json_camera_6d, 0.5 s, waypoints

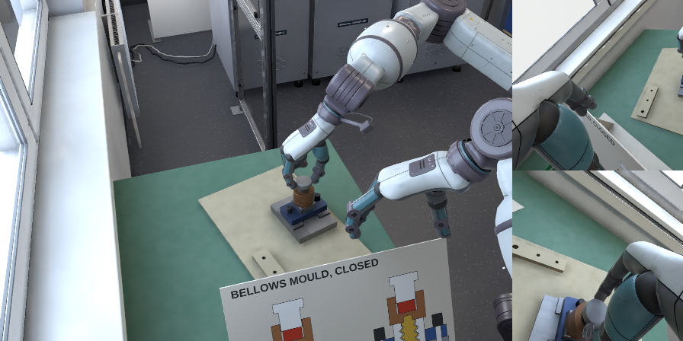R 114 23 1273, 5 75 66, -96 21 -17, 20, tips 21 29 153, 23 83 155, 9 55 80. L 239 93 879, 4 76 65, 99 6 -13, 119, tips 21 14 152, 30 -130 154, 6 -130 154. Camera 998, -4 -76 -65
{"right": {"position": [0.114, 0.023, 1.273], "rotation": [0.262, 0.625, -0.736, -0.964, 0.209, -0.165], "gripper": 0.020, "thumb": [0.021, 0.029, 0.153], "index": [0.023, 0.083, 0.155], "middle": [0.009, 0.055, 0.080]}, "left": {"position": [0.239, 0.093, 0.879], "rotation": [0.140, -0.652, 0.745, 0.989, 0.061, -0.133], "gripper": 0.119, "thumb": [0.021, 0.014, 0.152], "index": [0.030, -0.130, 0.154], "middle": [0.006, -0.130, 0.154]}}

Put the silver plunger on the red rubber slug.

{"right": {"position": [0.114, 0.024, 1.274], "rotation": [0.262, 0.624, -0.736, -0.964, 0.209, -0.166], "gripper": 0.028, "thumb": [0.021, 0.023, 0.153], "index": [0.022, 0.089, 0.155], "middle": [0.009, 0.055, 0.080]}, "left": {"position": [0.239, 0.093, 0.879], "rotation": [0.140, -0.652, 0.746, 0.989, 0.060, -0.133], "gripper": 0.119, "thumb": [0.021, 0.014, 0.152], "index": [0.030, -0.130, 0.154], "middle": [0.006, -0.130, 0.154]}}
